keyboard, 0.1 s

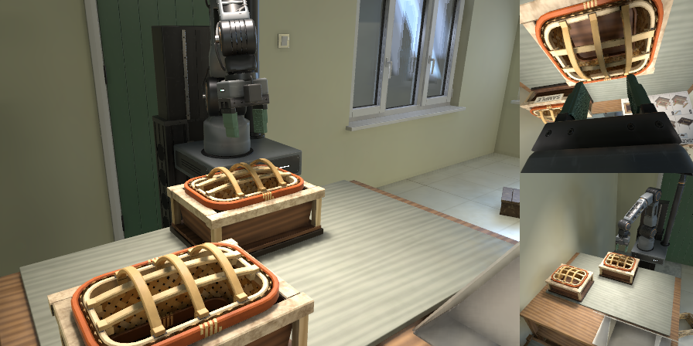R -29 201 877, 9 99 -12, 82 0 57, 60. Base. Camera 455, 0 32 95, 100 0 0

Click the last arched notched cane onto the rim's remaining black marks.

> a18 r8 s12 i1 j1
